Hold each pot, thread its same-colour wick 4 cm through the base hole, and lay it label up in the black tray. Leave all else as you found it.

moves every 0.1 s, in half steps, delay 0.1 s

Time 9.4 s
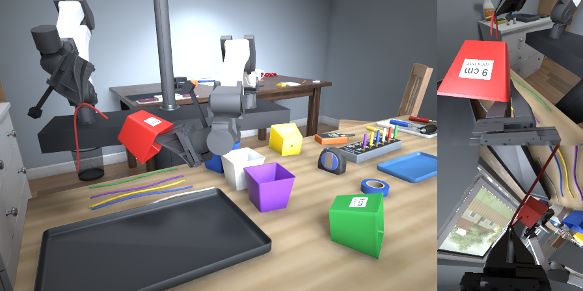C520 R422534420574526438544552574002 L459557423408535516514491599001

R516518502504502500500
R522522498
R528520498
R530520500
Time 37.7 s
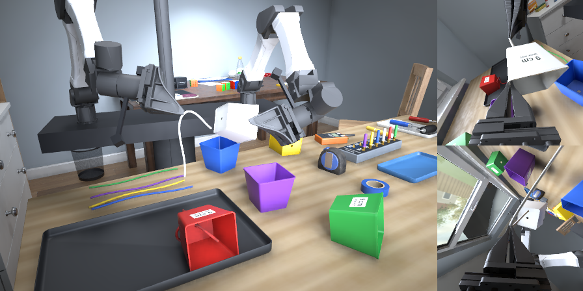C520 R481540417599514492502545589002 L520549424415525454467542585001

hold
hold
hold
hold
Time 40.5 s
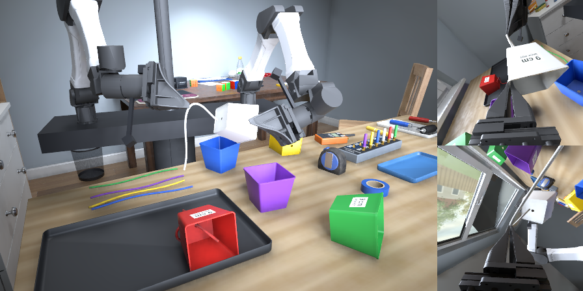C520 R485536419600501490509539592002 L520549424415525454467542585001

hold
hold
hold
hold
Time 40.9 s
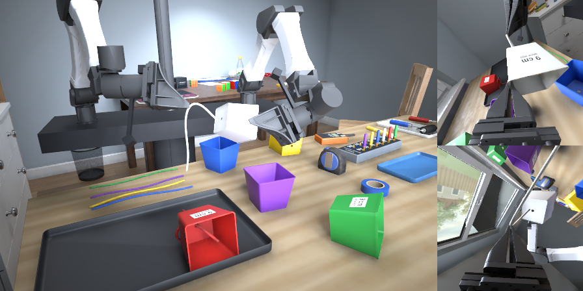C520 R485536419600501490509539592002 L520549424415525454467542585001

hold
hold
hold
hold
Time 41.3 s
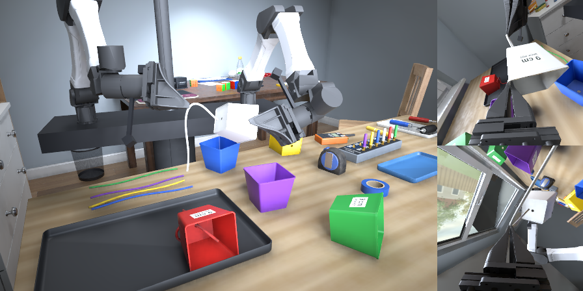C520 R485536419600501490509539592002 L520549424415525454467542585001

hold
hold
hold
hold
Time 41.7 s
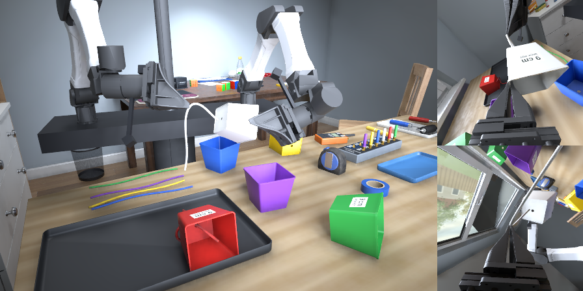C520 R485536419600501490509539592002 L520549424415525454467542585001

hold
hold
hold
hold
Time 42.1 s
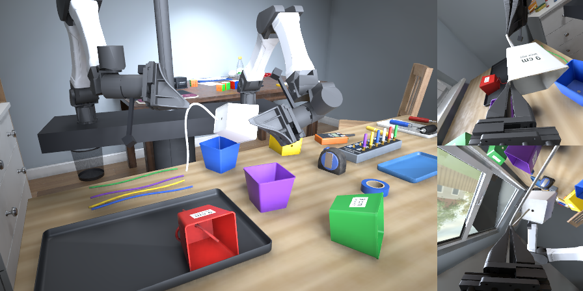C520 R485536419600501490509539592002 L520549424415525454467542585001

hold
hold
hold
hold
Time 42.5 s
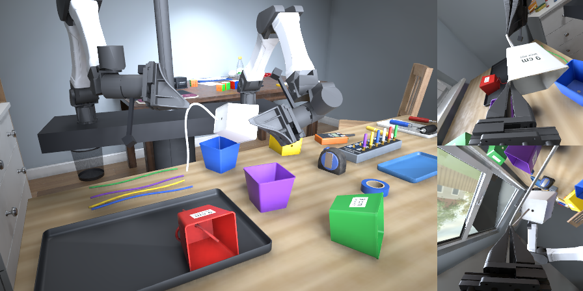C520 R485536419600501490509539592002 L520549424415525454467542585001

hold
hold
hold
R504508510502498500500
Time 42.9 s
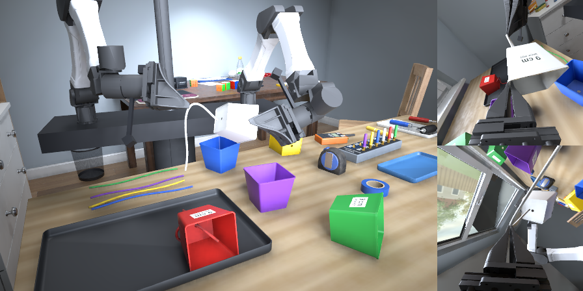C520 R485536419600501490509539592002 L520549424415525454467542585001

R508508516500496500500
R510506518500496500500
R508504516498498498500
R508502512
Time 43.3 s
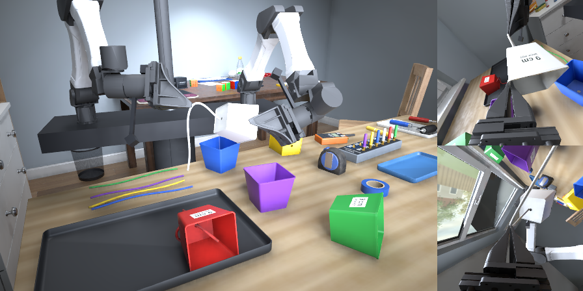C520 R487536421600501492507539592002 L520549424415525454467542585001

R506502508 L498506504
R506504504500502500500
R506502504
R508502504
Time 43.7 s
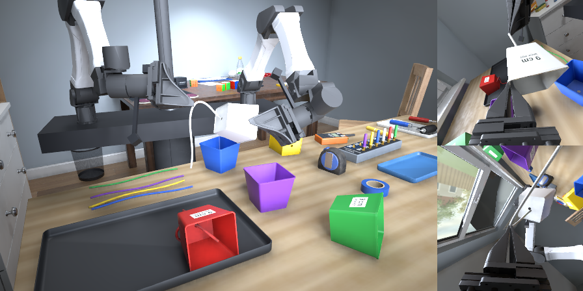C520 R488536422600500492507540591002 L520549424415525454467542585001

R508502506498502500500
R510506506500502500500
R512512506
R512514506502504502500
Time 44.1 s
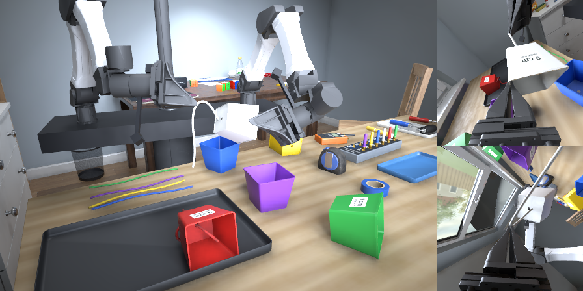C520 R489536423600500491508540591002 L520549424415525454467542585001

R512514506
R512514506
R508516506502502502500
hold
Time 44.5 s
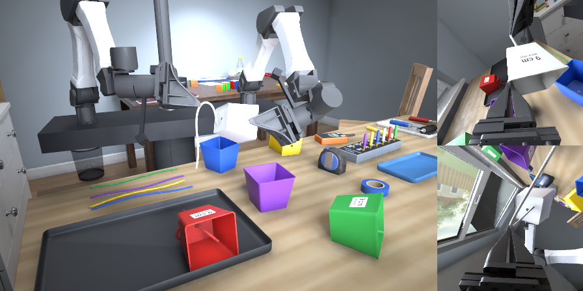C520 R491537424599501490509540591002 L520549424415525454467542585001

hold
R502510500
hold
hold
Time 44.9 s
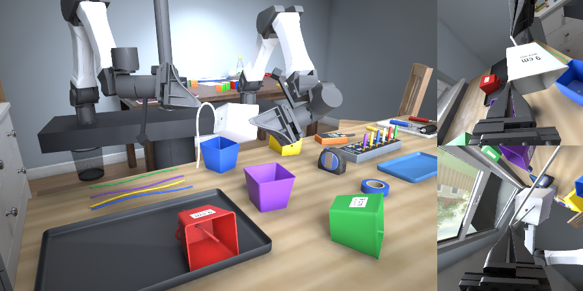C520 R492537424599501489509540591002 L520549424415525454467542585001

hold
hold
hold
hold
